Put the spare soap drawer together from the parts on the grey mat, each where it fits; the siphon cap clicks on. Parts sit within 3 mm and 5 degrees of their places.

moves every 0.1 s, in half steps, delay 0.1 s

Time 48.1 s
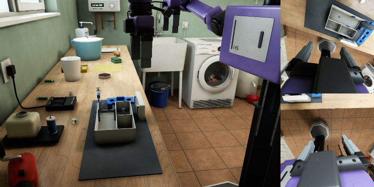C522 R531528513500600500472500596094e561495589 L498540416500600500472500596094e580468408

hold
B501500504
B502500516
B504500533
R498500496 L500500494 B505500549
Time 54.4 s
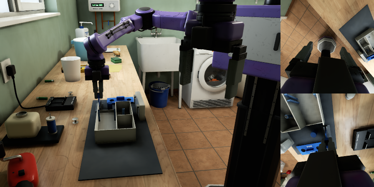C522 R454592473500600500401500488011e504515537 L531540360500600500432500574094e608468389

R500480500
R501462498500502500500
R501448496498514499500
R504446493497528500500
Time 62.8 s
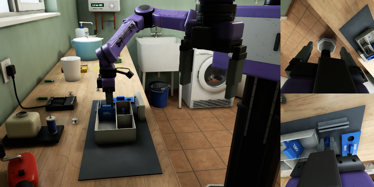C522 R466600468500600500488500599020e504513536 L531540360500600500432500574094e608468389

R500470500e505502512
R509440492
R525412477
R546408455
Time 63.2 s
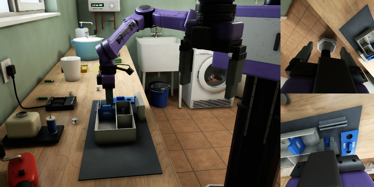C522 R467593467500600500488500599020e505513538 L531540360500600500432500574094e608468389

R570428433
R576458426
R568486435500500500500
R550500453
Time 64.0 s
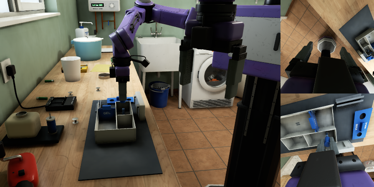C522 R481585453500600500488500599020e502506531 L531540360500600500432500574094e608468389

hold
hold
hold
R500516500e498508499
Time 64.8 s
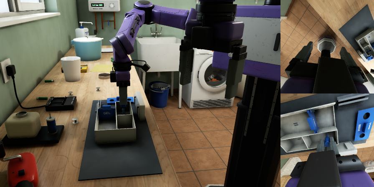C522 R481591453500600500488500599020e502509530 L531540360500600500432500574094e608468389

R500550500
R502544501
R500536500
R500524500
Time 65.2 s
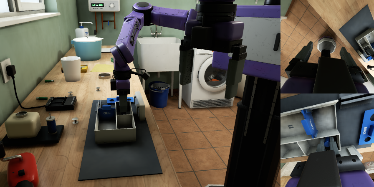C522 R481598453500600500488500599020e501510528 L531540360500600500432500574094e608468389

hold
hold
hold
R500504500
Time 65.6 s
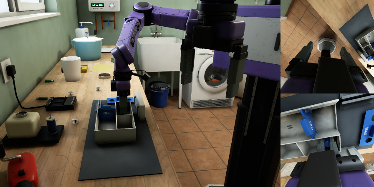C522 R481598453499600499488500599020e501510528 L532540360500600500433500574094e608468389

R500496500
R500494500
hold
hold
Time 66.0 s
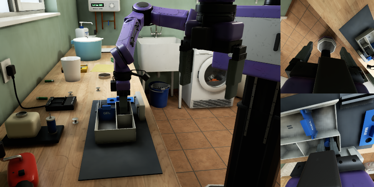C522 R481598453500600499488500599020e501510528 L531541360500600500432500574094e608468389

hold
hold
R500496500
hold
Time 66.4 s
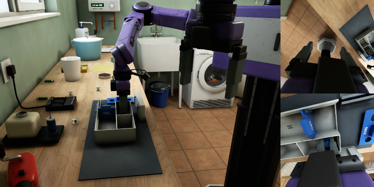C522 R481597453500600500488500599020e501510528 L531540360500600500432500574094e608468389

R500498500
R500502500
R501504498
hold
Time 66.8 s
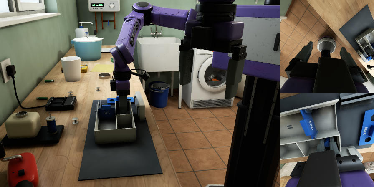C522 R481598453500600500488500599020e501510528 L531540360500600500432500574094e608468389

hold
hold
hold
hold
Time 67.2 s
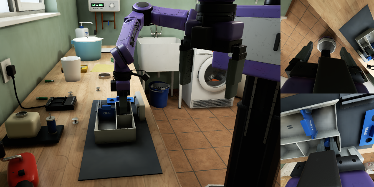C522 R481598453499600499488501599020e501510528 L531540360500600500432500574094e608468389

hold
R500500500500500500510
hold
hold
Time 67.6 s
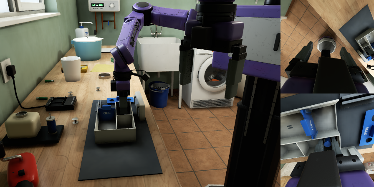C522 R481598453499600499488501599030e501510528 L531540360500600500432500574094e608468389

R502488501
R502470501
R498450514e511496530
R493436536e518504550
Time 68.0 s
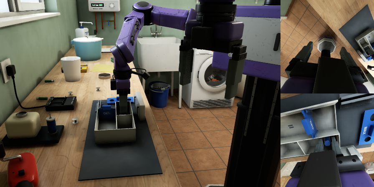C522 R481595453499600499488501599030e501509529 L531541360500600500432500574094e608468389

R487444571
R482464605
R478492631501498498500
R476510642
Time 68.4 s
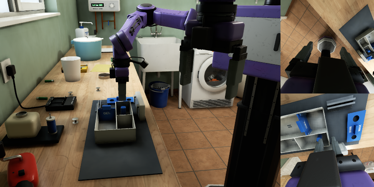C522 R479587466499600499488501599030e508514544 L531540360500600500432500574094e608468389

R477518635
R481520618
R486518588
R492514556
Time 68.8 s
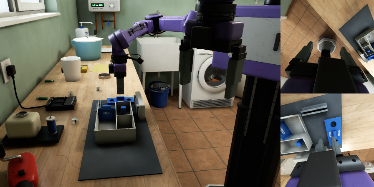C522 R476590486500600499487501599030e519524558 L531540360500600500432500574094e608468389

R495510530
R498504514
hold
R500500503
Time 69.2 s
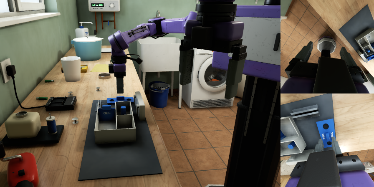C522 R475591489500600500487500599030e521526560 L531540360500600500432500574094e608468389

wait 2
R500520500500498500504
R500540500
R502554501
R500554500
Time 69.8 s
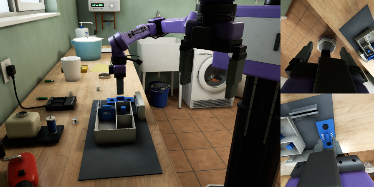C522 R475595490500600500487500599034e520526559 L531540360500600500432500574094e608468389

R500538500
hold
hold
hold
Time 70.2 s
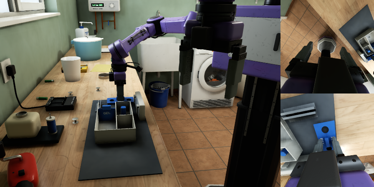C522 R475601490500600500486500599034e520526558 L531540360500600500432500574094e608468389

hold
R500500500500500500466
hold
hold
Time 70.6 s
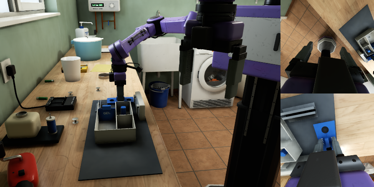C522 R475601490500600500487500599011e520526558 L531540360500600500432500574094e608468389

hold
R501490498500498500500
R501474498500494500500
R501456496500484500500
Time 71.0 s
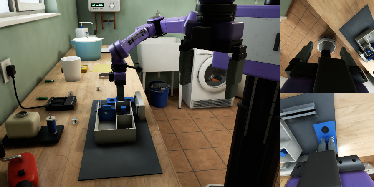C522 R475599490500600500486500599011e520526559 L531540360500600500432500574094e608468389

R501446493500470503500
R503442487500458503500
R504444480500450503500
R506448471500446500500
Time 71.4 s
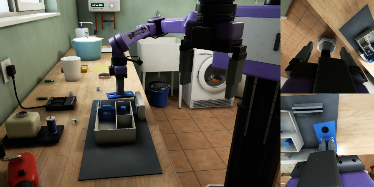C522 R476591488499600499468500595011e520526559 L531540360500600500432500574094e608468389

R505452463500444500500
R506458455499446502500
R507464451499446502500
R510470448499446502500
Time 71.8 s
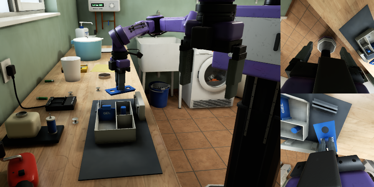C522 R477584482498600499441500581011e517523556 L531540360500600500432500574094e608468389

R511476444499446502500
R509480442499446502500
R511486441497446500500
R509490440497446500500
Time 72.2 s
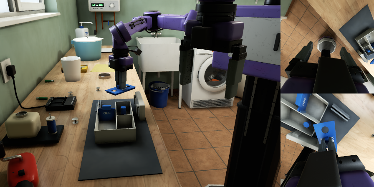C522 R478581473498600498420500560011e512517551 L531540360500600500432500574094e608468389

R512494439497446500500
R512498439497446500500
R512502439497444500500
R512504439497444500500
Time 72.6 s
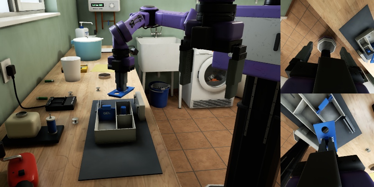C522 R480580464499600496406500534011e508512544 L531540360500600500432500574094e608468389

R511506441497446500500
R511510441497446500500
R511514441497446500500e479490451
R510516445497452500500e480496452
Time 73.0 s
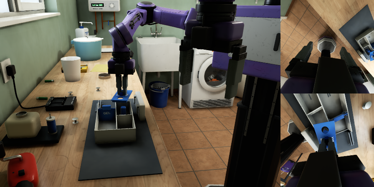C522 R481582454500600495400500505011e504508535 L531540360500600500432500574094e608468389

R510518451499464502500
R508516462499478502500
R505512473
R503508484
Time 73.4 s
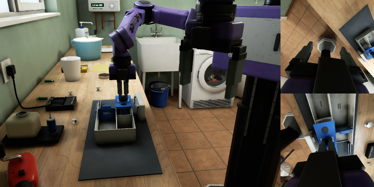C522 R482584447501600495401500489011e501508529 L531540360500600500432500574094e608468389

hold
hold
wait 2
R500506500
R500512500
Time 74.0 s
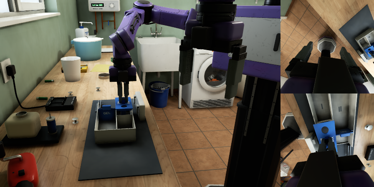C522 R482585446500600494401500489011e501508528 L531540360500600500432500574094e608468389

R500518503
R499520504
R500518506502500501500
R500516506503500500500
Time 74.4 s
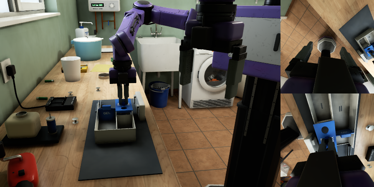C522 R482588447500600495401500489011e501509528 L531540360500600500432500574094e608468389

R502514501507500501500
R500512497510500501500
R500508497509500502500
hold
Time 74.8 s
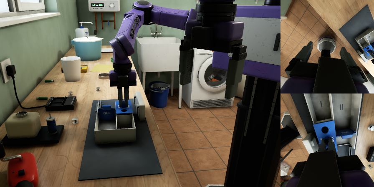C522 R482590447500600499401500489011e500508525 L531540360500600500432500574094e608468389

hold
hold
R500502500500500500523
hold
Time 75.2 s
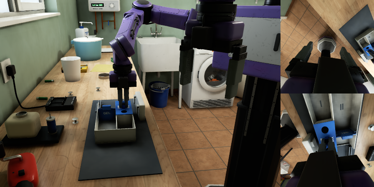C522 R482590447500600500401500489018e500508524 L531540360500600500432500574094e608468389

hold
hold
R503496500
R505480504
R512462510
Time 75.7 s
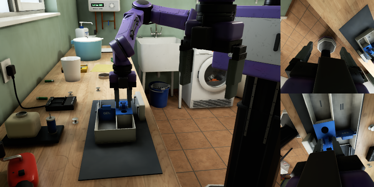C522 R482590447500600500401500488034e500508525 L531540360500600500432500574094e608468389

R534448534500498500500
R559446560e528508584
R576460578e535526598
R576478580
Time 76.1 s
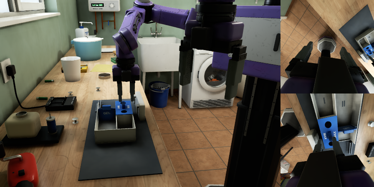C522 R488583452500600499401499488034e504508535 L531541360500600500432500574094e608468389

R560494562501498498500
R540502542
hold
hold
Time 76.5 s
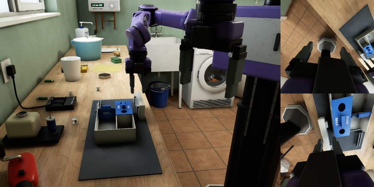C522 R497581462500600499401500487034e508513544 L531540360500600500432500574094e608468389

hold
R503500503
hold
hold
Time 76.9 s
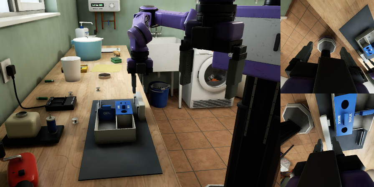C522 R498581462500600500401500487034e508513544 L531540360500600500432500574094e608468389

R500520500500500500510
R500540500
R500554500
R500554500
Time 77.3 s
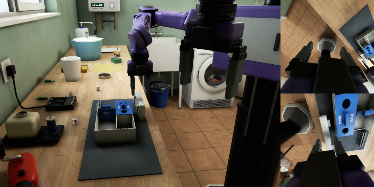C522 R498586462500600500401500487044e508513544 L531540360500600500432500574094e608468389

R500538500
hold
hold
hold
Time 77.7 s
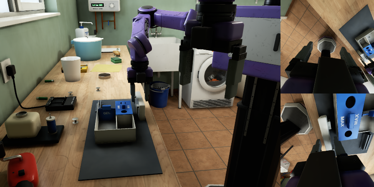C522 R498591462500600500401500487044e507514543 L531540360500600500432500574094e608468389

hold
R500500500500500500460
R500500500500500500460
R500500500500500500460
R500500500500500500479
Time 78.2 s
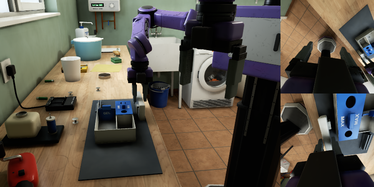C522 R498591462500600500401500487021e507514543 L531540360500600500432500574094e608468389

R501496498
R501482498500502500500
R501462498500506500500
R500442494499520502500
R498426487497534500500
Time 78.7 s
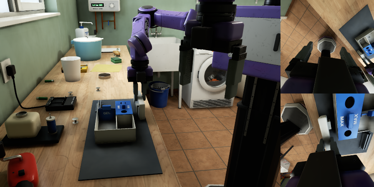C522 R498588462500600500401500489021e508513544 L531541360500600500432500574094e608468389

R495422478497546500500
R492422469497550500500
R488428458497552500500
R485434450497552500500e485460459
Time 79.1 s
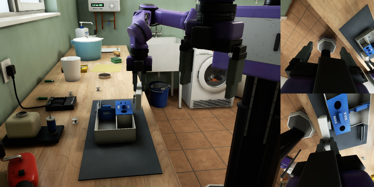C522 R497576459500600498401500512021e507509542 L531540360500600500432500574094e608468389

R482442440497552500500
R482452435497552500500
R480462428496552502500
R478468424496552502500
